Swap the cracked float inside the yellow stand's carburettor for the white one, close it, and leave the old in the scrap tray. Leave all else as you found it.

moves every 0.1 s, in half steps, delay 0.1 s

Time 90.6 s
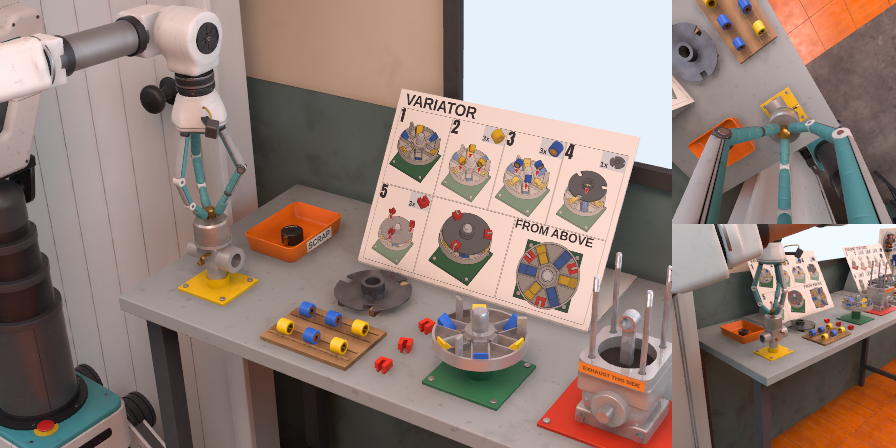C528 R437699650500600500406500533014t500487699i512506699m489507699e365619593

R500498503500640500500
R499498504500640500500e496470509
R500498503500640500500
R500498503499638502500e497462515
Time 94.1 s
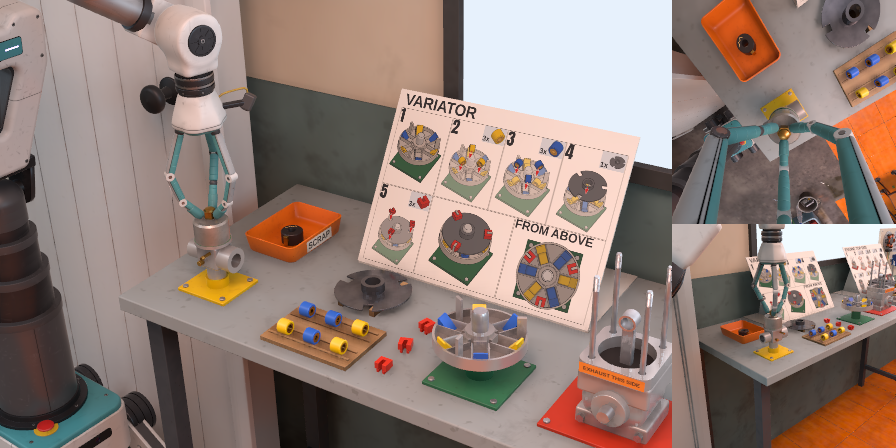C528 R437699650500600500492500400021t500483699i514509699m485508700e362581620

R499500502498380499500t500498500e503546445
R500498503500368500500i502501500
R500498503500364500500t500499501e503550448
R500498503500362500500
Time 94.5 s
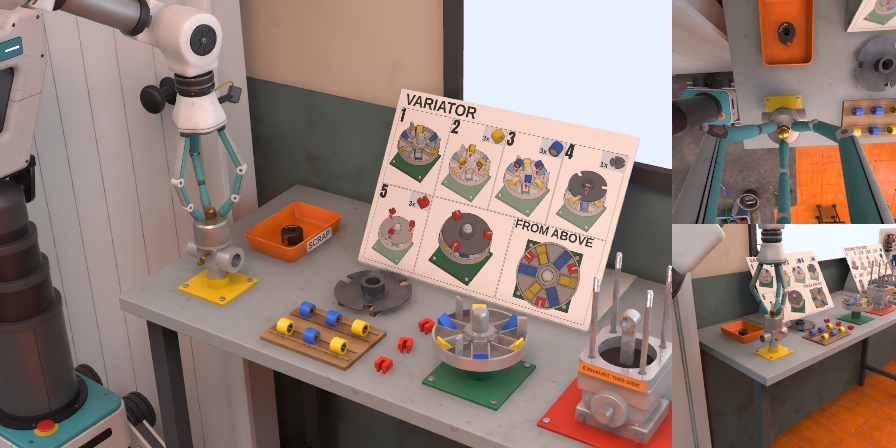C528 R437699650500600500554500416027t500481699i517510699m482510700e363589611

R499498502500360500500t500499500e500548456
R498500503500360500500
R499498502500360500500
R500498503500362500500e505550466
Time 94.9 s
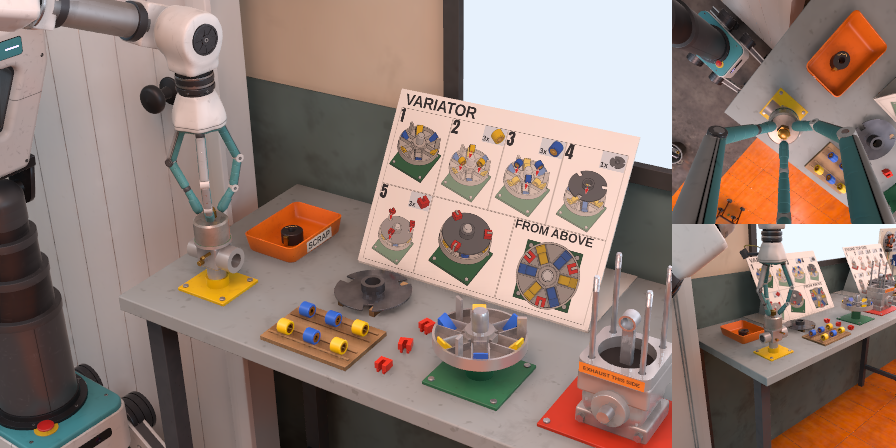C528 R437699650500600500598500478028t500479699i518510699m482510700e363597604

R500498503498362499500
R500498503498362499500e502540474
R499500504500360500500
R500498503500360500500e504542478
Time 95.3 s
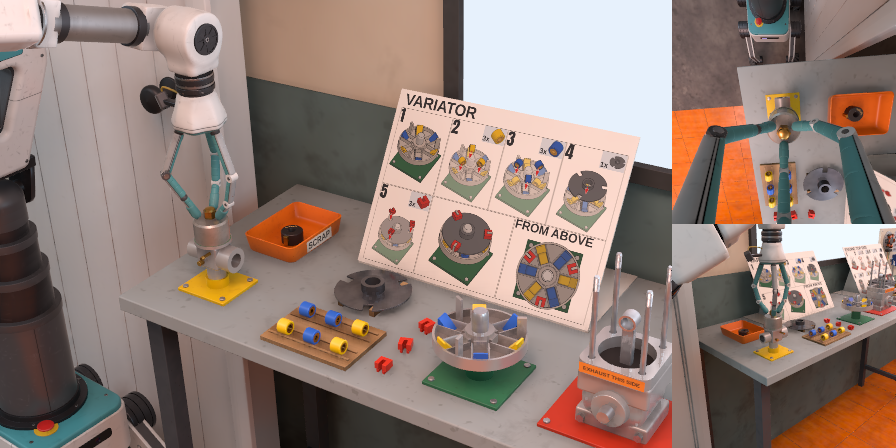C528 R437699650500600500585500552028t500479699i518510699m482510700e364604600

R500498503500360500500
R499498502500362500500e503536482
R499498504500362500500
R498498503498360499500
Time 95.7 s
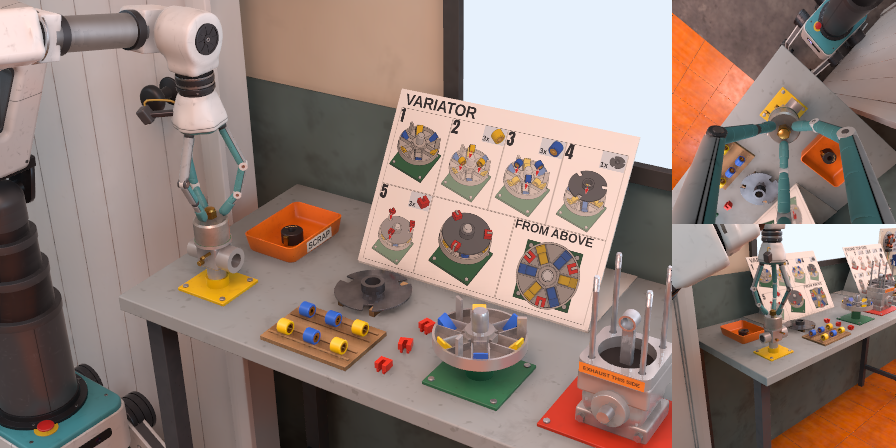C528 R437699650500600500524500597028t500479699i518510699m482510700e364610597

R499500504498360499500e503538485
R500500503500360500500
R502498501500362500500e502530487
R500498503500362500500
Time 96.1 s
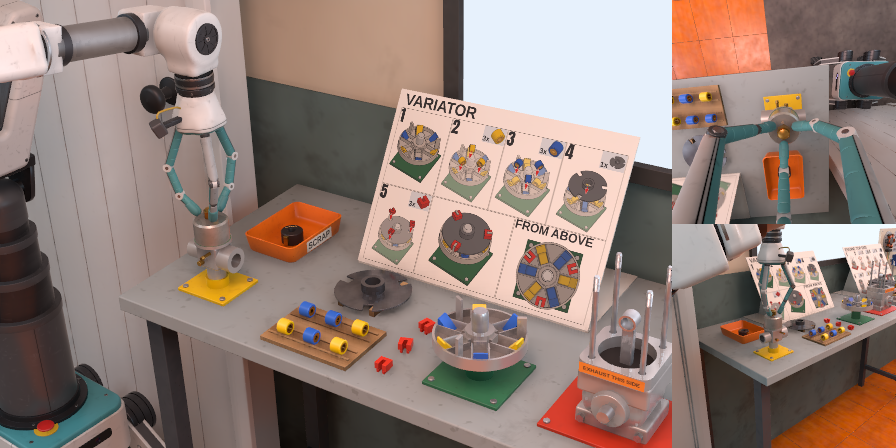C528 R437699650500600500449500586028t500479699i518510699m482510700e365616594

R499498502500360500500e501526491
R498498503500360500500
R500498503500360500500
R500498503498360499500e503530492
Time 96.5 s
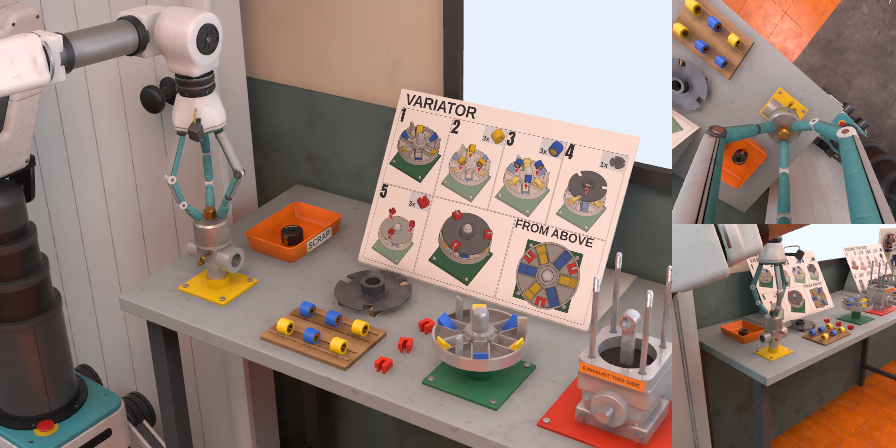C528 R437699650500600500403500526028t500479699i518510699m482510700e365620593

R500498503500384500500
R500498503500426500500
R499498504500464500500
hold
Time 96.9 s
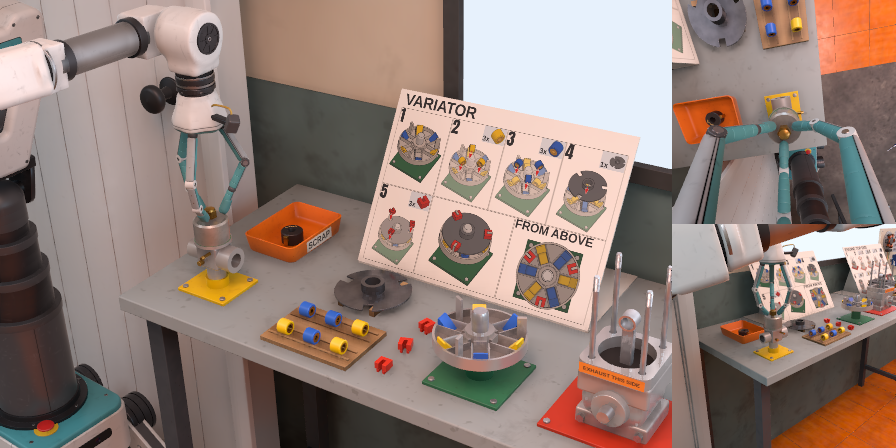C528 R437699650500600500405500468028t500479699i518510699m482510700e366623593

hold
hold
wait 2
R499498502500502500500t500504500i496498500m505497500
R499498502500506500500
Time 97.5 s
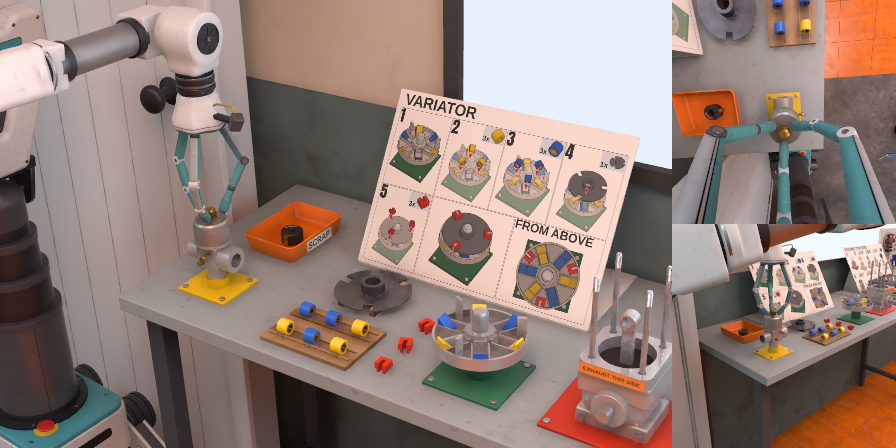C528 R437699650500600500406500465026t500481699i517510699m483509700e366623593

R499498502500508500500t500504500i496498500m505497500
R500498503500512500500t500501500i500499500m502499499
R500498503500528500500t500505499i493496498m508496497
R500498503500550500500t500511496i486492494m515491493e497492500
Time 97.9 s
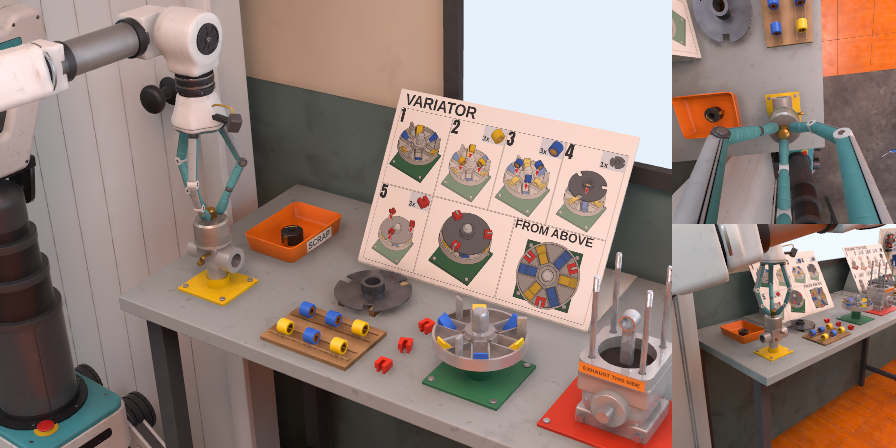C528 R437699650500600500404500472017t500485699i513507699m488507699e366623592

R500498503498582499500t500509497i487493495m513492495
R500498503498608499500t500510497i486492495m515490494e495476504
R500496503498626499500t500511496i485492494m516489493
R500496503500634500500i484492494m516489493e495470506
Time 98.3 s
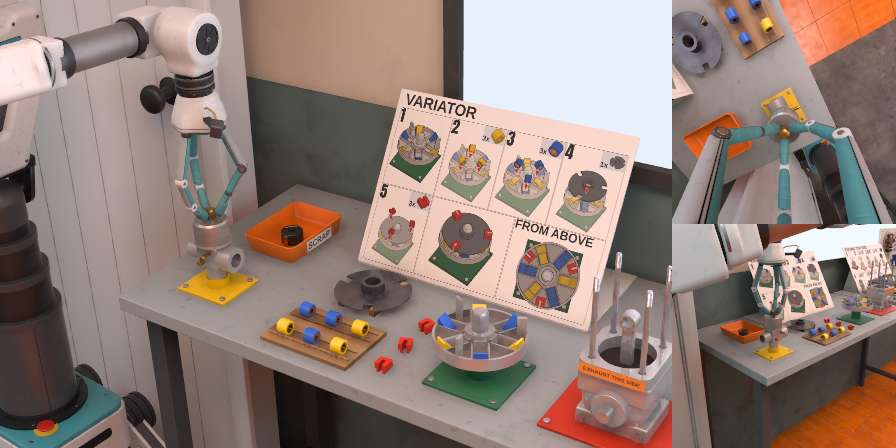C528 R437699650500600500403500524014t500486698i512506699m489507699e365620593

R500498503500638500500i483492493m517489493
R499496502500640500500t500512496i482491493m518488492e496468509
R500498503500640500500m519488492
R499496502500640500500t500513495i481490492
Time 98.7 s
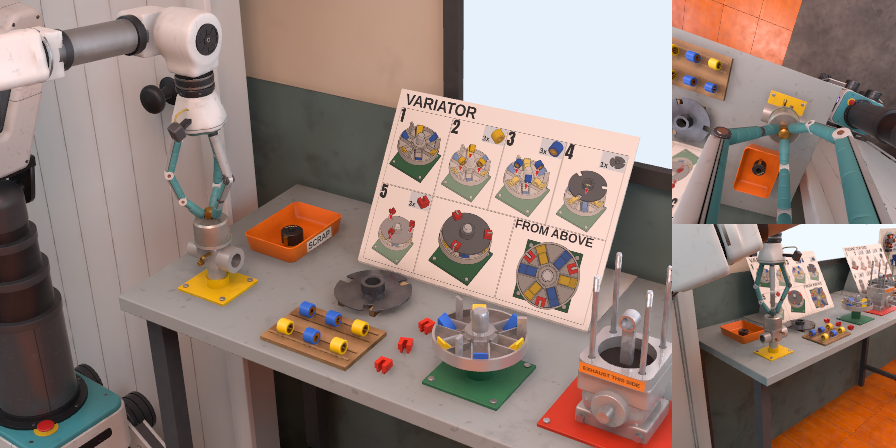C528 R437699650500600500447500585014t500487698i512507699m489507699e365615595

R499498502500638500500m520487491e497472510
R499496502500638500500t500514495i480490492
R500496503500638500500i479490491e495464514
R500496503500640500500i479489491m521486490
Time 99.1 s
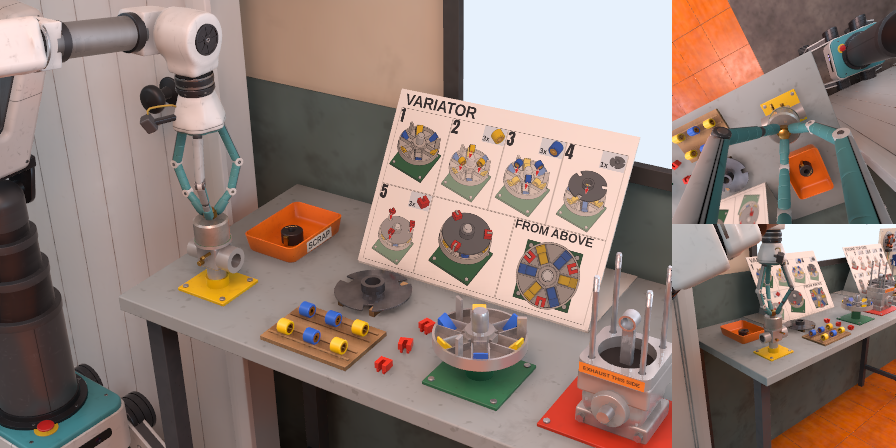C528 R437699650500600500521500598014t500487698i512507699m489507699e364610596

R500496503500640500500e498460520
R499496504500640500500t500515495i478489491
R499498504500638500500i477489490m522485489e498460523
R498496503500638500500t500516494
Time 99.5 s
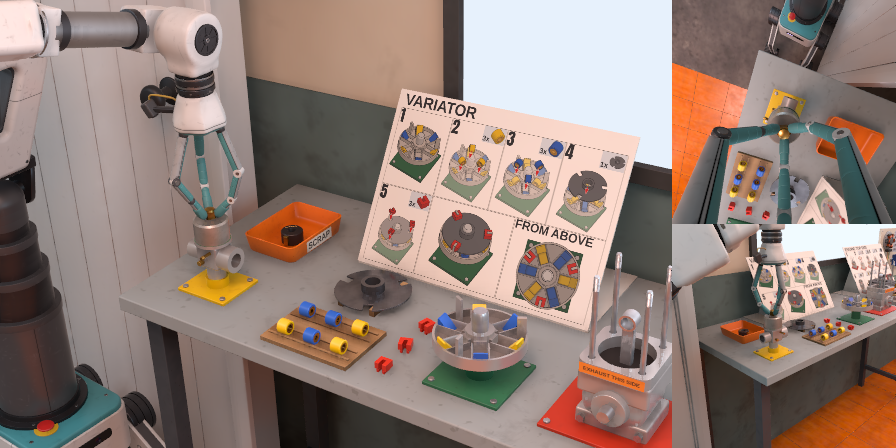C528 R437699650500600500583500555013t500487698i511506698m489506699e364604600

R499496502500638500500e495458524
R500496503500640500500
R500496503500640500500e501458533
R499496504500640500500
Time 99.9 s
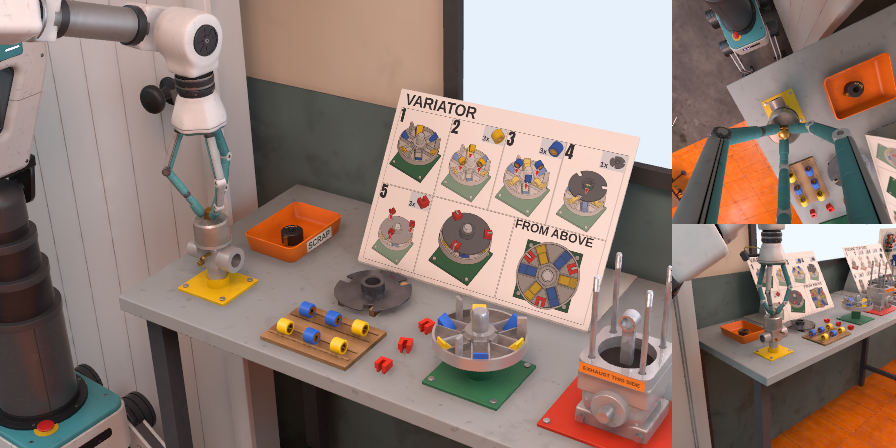C528 R437699650500600500600500491013t500487698i511507698m489506699e363598603

R500496503500640500500e497454538
R500496503500638500500
R499496504500638500500e499452546
R499496504500638500500
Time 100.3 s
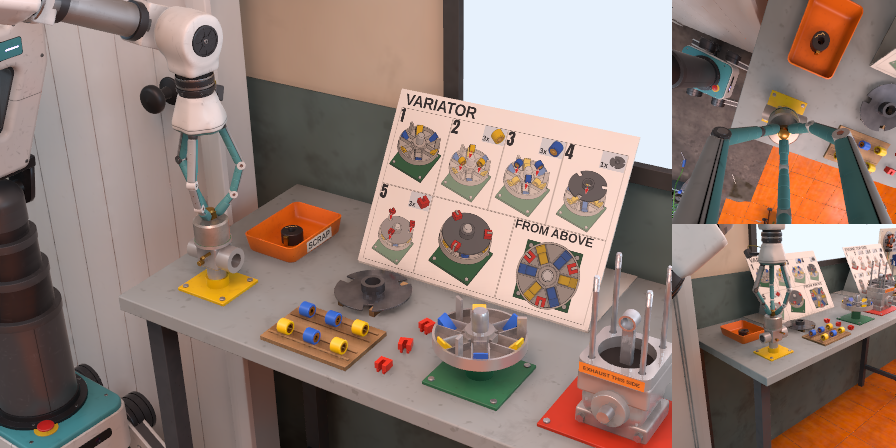C528 R437699650500600500557500418013t500487698i511507698m489506699e363589611

R499496504500640500500e500452557
R500496503500632500500
R500496503500596500500
R500496503500554500500
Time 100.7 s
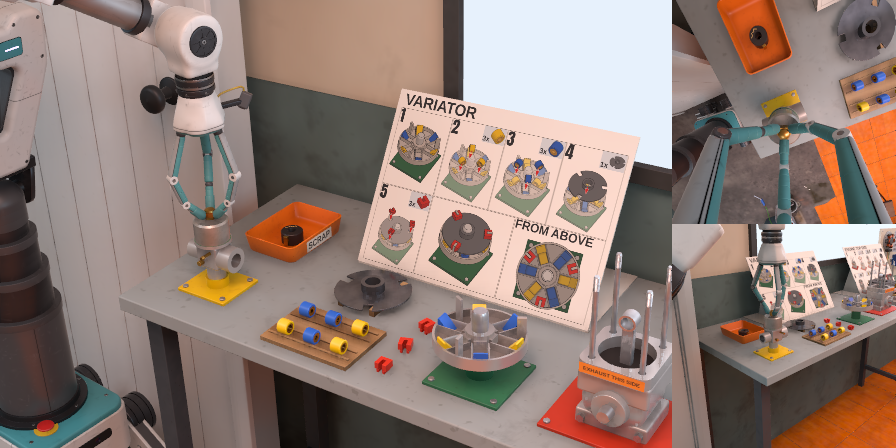C528 R437699650500600500489500401013t500487698i511507698m489507699e363582619

hold
Rt500515495i478488490m524486489
hold
hold
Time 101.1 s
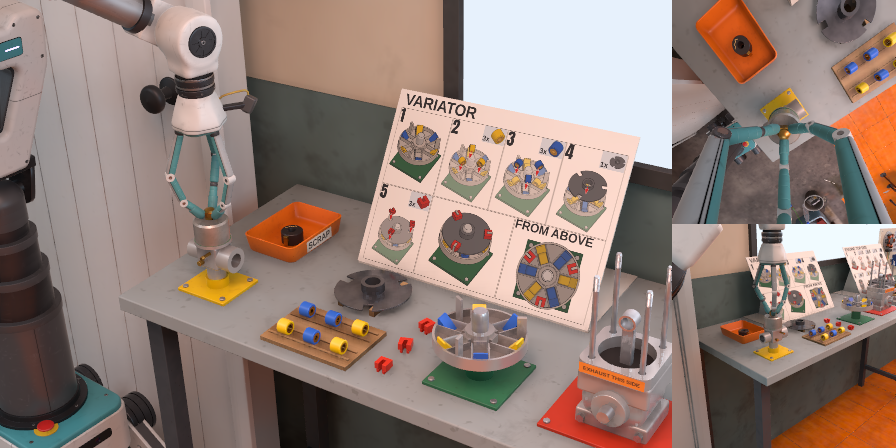C528 R437699650500600500480500402014t500487698i511507699m489507699e363581620

Rt500508498i489494496m512493496
Rt500501500i499500500m500500501
R500496503498496499500t500499500i501501500m499500500
R500498503498490499500t500499499m499500499
R499498502500472500500t500498500i502501500m499500499
R498500503500450500500t500497500i502501500m499501499e502518477
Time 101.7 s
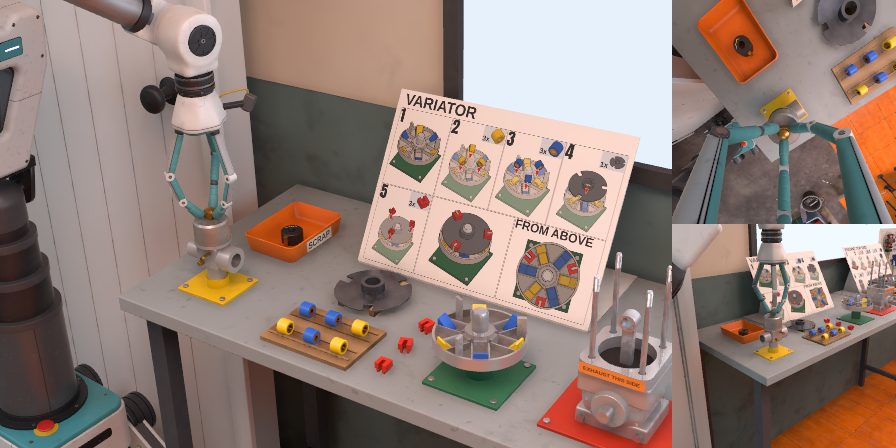C528 R437699650500600500485500401019t500485698i513508699m486508699e363581620

R499500502500418500500i503501500m498502500
R499498502500392500500
R500498503500374500500t500498500i503501500m497502500e503550445
R499498502500366500500t500498501
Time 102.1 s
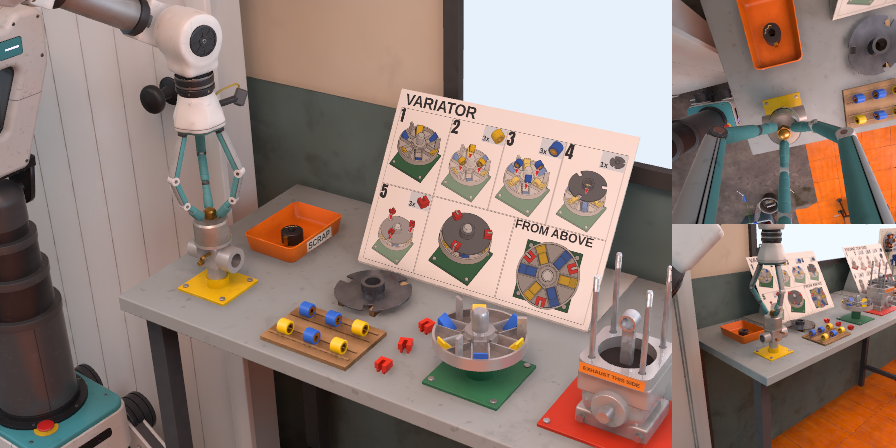C528 R437699650500600500537500407025t500481698i516510699m484510699e363587613

R499498502500362500500t500498501m498501500e503548455
R498498503498360499500t500498501i501501501
R500498503498360499500
R500498503500360500500e504552461
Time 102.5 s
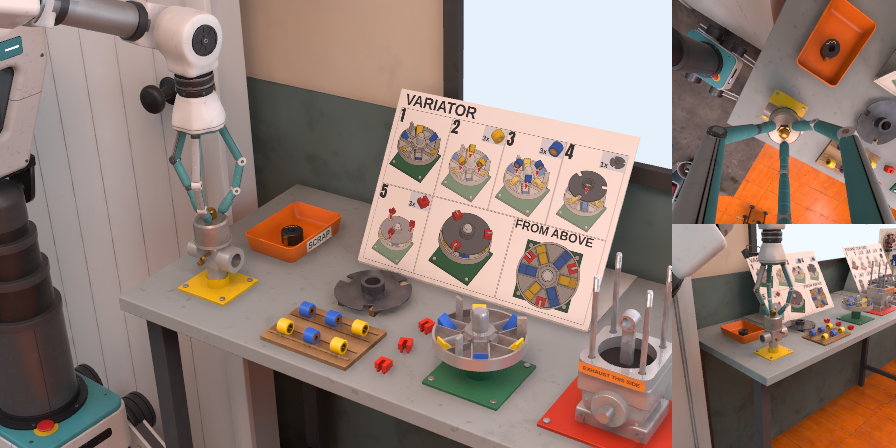C528 R437699650500600500591500459030t500479700i518511700m482511699e363594606

R500498503500362500500
R500498503500362500500e504546471
R500498503500362500500
R500500503500360500500e506544477
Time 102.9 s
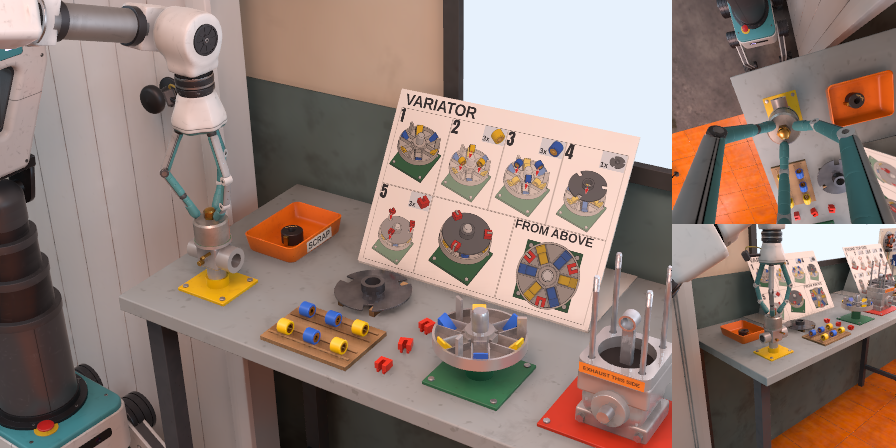C528 R437699650500600500594500535030t500479700i518511700m482511699e363602601

R500498503500360500500
R499498502498360499500e502538480
R498498503498362499500
R499498504498362499500e503534485
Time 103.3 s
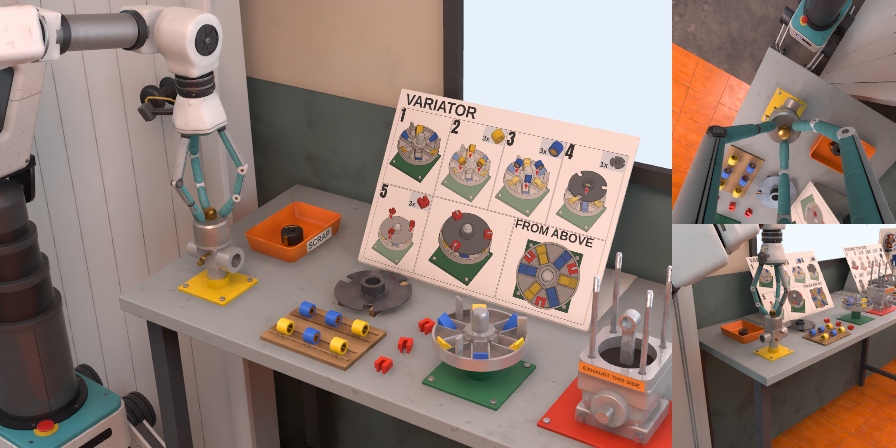C528 R437699650500600500542500591030t500479700i518511700m482511699e364608597

R499498504500362500500
R500498503500360500500
R499498502500360500500e505536486
R499498502500360500500
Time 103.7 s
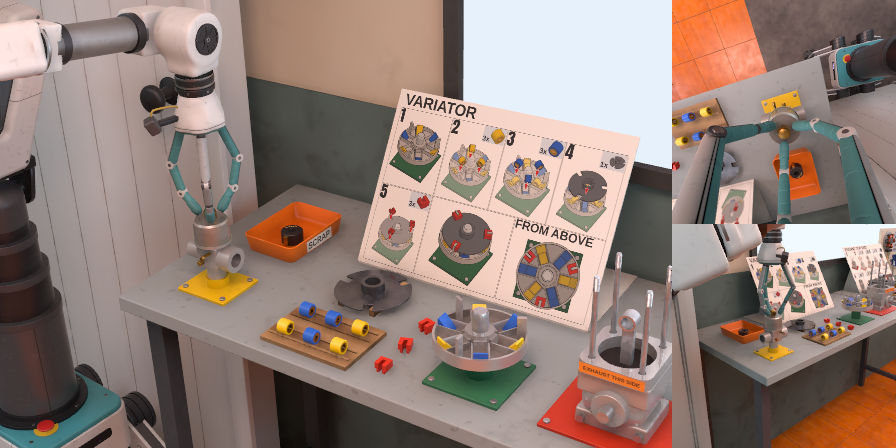C528 R437699650500600500467500594030t500479700i518511700m482511699e364615595

R500498503498360499500e503526492
R500500503500360500500
R500498503500360500500
R499500504500362500500e505530494
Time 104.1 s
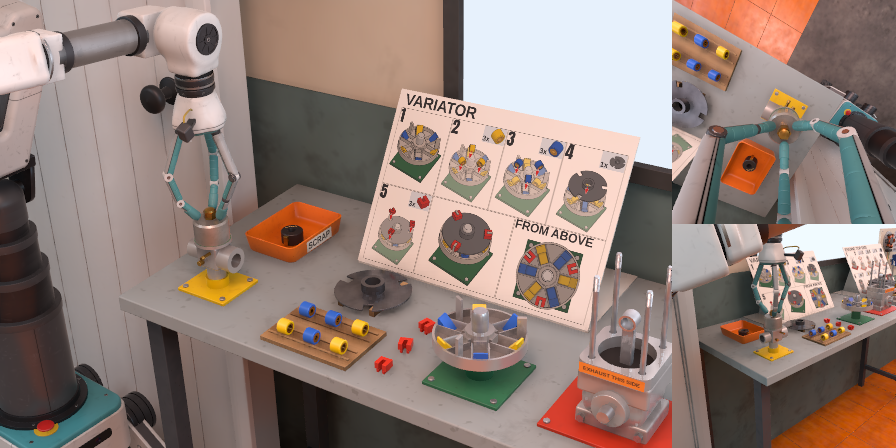C528 R437699650500600500410500544030t500479700i518511700m482511699e365619593

R500498503500362500500
R499498504498368499500
R499498502498404499500
R499498502500446500500
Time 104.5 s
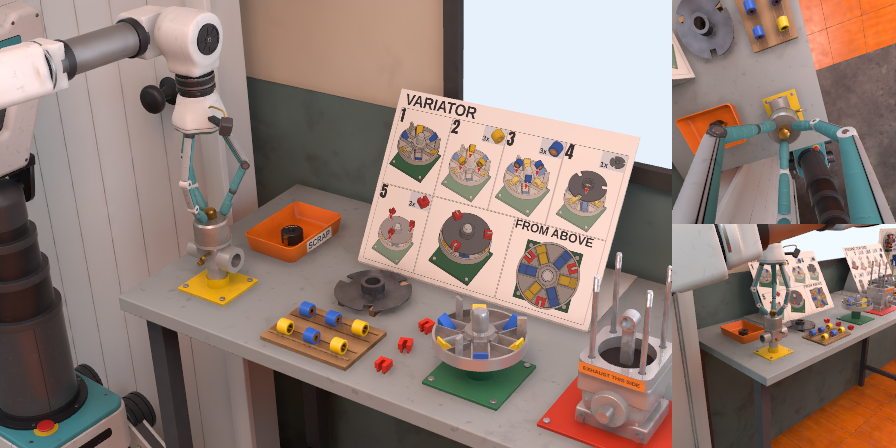C528 R437699650500600500403500474030t500479700i518511700m482511699e366623592

R499498502500478500500
hold
hold
hold
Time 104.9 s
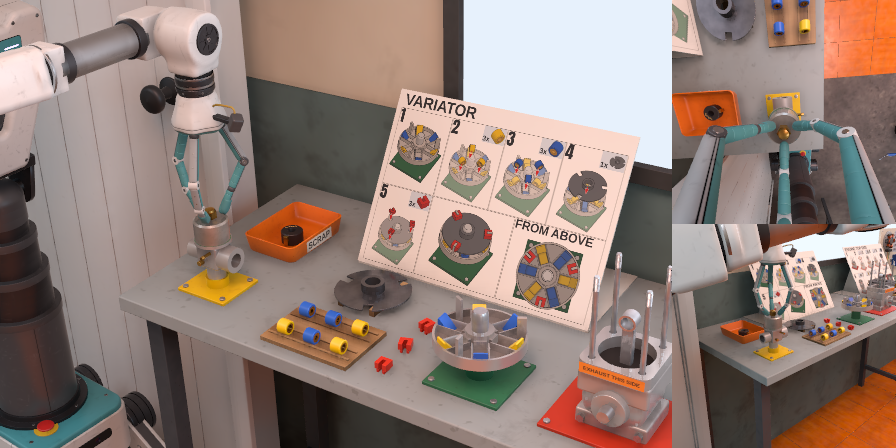C528 R437699650500600500406500465030t500479700i518511700m482511699e366624592

hold
R500498503500498500500t500505500i495497500m503498501
hold
R500498503500500500500t500505500i495497500m504497500
R499498504500508500500t500501499i498499499m502499499
R499498504500526500500t500506498i492495497m508495497e499490502
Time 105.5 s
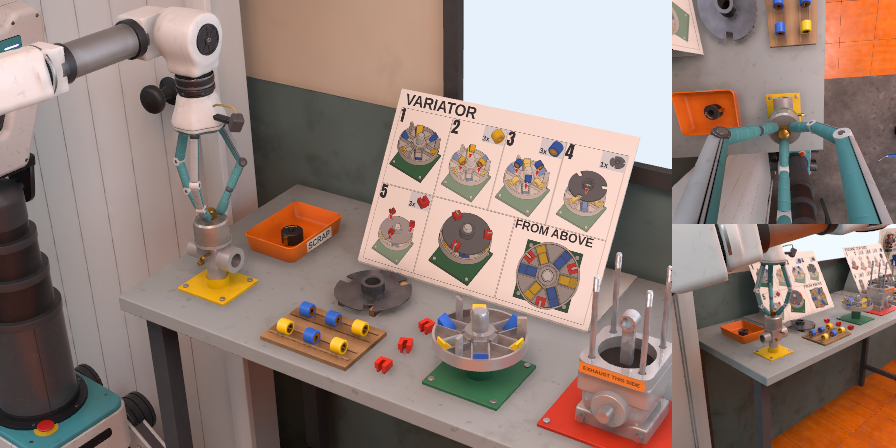C528 R437699650500600500406500465019t500484700i513508700m486508700e366624592

R499498504500548500500t500512496i484491494m515491494
R499498504500582500500t500513496i482490493m516490494
R499498504500610500500e498478506
R500498503500628500500
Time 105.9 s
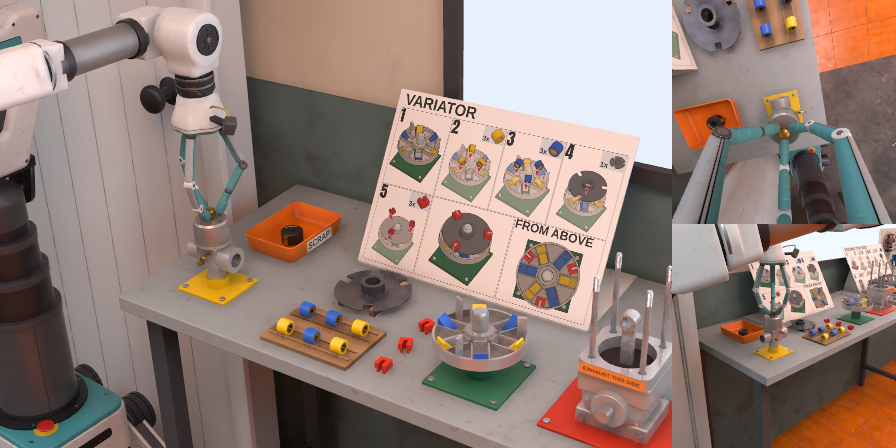C528 R437699650500600500400500494014t500487698i512506699m489507698e365622593

R500498503499636502500
R500498503499638502500e498472506
R500498503500640500500
R500498503500640500500
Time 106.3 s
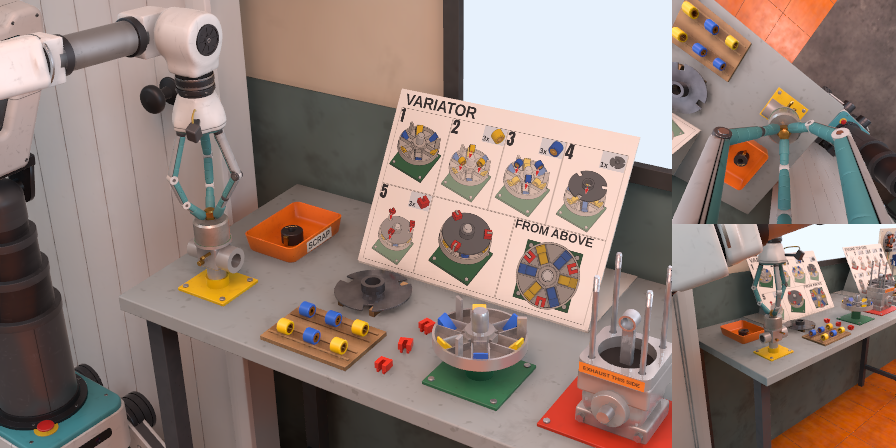C528 R437699650500600500423500563014t500487698i512506699m489507698e365617594

R498498503500640500500e493470507
R499498502500640500500t500513496i481491493m515490494
R500498503499640502500t500512496i482492493m514491494e495462514
R500498503499640502500
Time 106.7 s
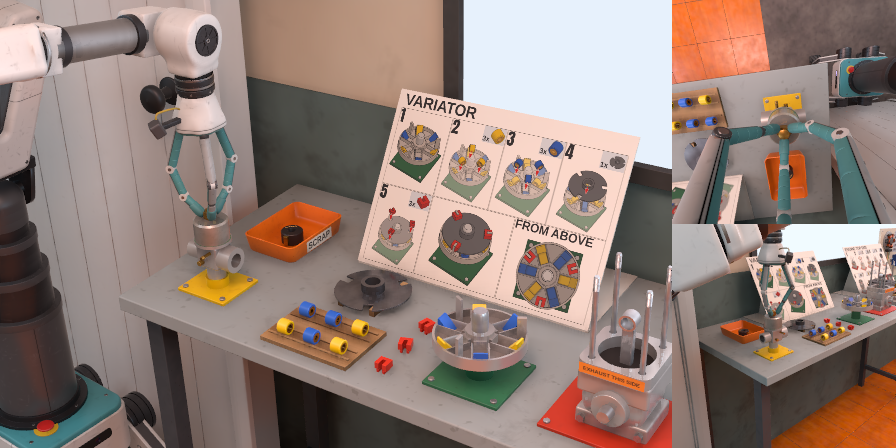C528 R437699650500600500489500599014t500487698i512506699m489507699e364612596

R500498503500640500500
R500498503500640500500e498468516
R500498503500640500500
R500498503500640500500e496458522
